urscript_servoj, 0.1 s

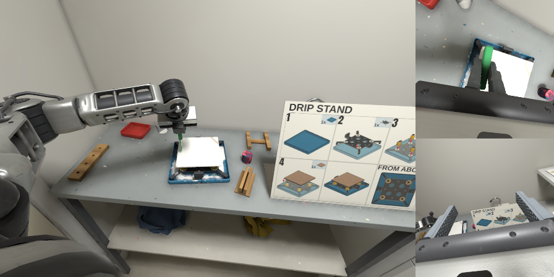R joints 102 61 -37 123 -97 76 39, 397 -179 585, 86 48 -19, 49 -87 0, 110. L joints 60 68 -64 108 -132 85 79, 489 408 140, 40 35 -85, 65 -76 0, 13. Torso joints 465. Base. Head 33 38. Camera 112 47 501, 66 43 -61, 55 -84 0
servoj([1.7750, 1.0590, -0.6394, 2.1542, -1.6971, 1.3317, 0.6864]) # right
rq_move(0) # right
servoj([1.0550, 1.1927, -1.1186, 1.8795, -2.2992, 1.4812, 1.3701]) # left
rq_move(224) # left
set_torso([0.465])
set_base([0.000, 0.000, 0.0000])
set_head([0.5773, 0.6613])

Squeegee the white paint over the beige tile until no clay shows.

servoj([1.7736, 1.0600, -0.6394, 2.1536, -1.6970, 1.3306, 0.6852]) # right
servoj([1.0449, 1.1766, -1.1182, 1.8216, -2.3159, 1.4887, 1.4105]) # left
rq_move(255) # left
set_head([0.5752, 0.6588])
